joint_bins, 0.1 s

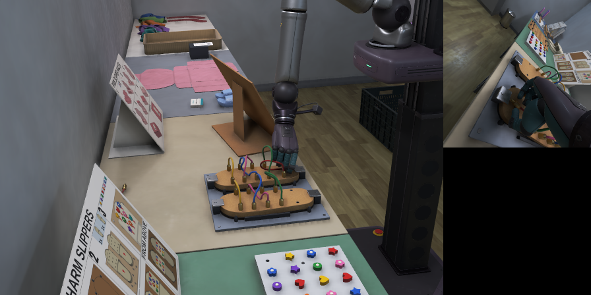R joints -10 66 8 104 -74 -27 -1, 450 225 33, 14 -1 -99, 7 100 0, 12, tips 17 28 106, 17 66 107, 6 43 75, -10 40 66, -22 39 59. Torso joints 825. Base. Camera 764 1444 689, -9 -90 -42, -99 12 -4

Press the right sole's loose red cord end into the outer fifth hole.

128 129 128 127 128 128 128 32 128 128 128 128 128 128 128 128 127 128 128 128 128 128 128 128 128 128 128
